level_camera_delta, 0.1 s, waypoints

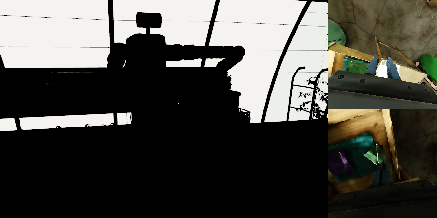R 166 424 1571, 9 100 2, 98 -9 18, 3. L 419 283 1596, 3 98 -22, 46 -21 -86, 26. Base. Camera 1282, 0 23 97, 100 -1 0

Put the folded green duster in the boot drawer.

R499517505500500498497 L500500500500500500500 B500500500
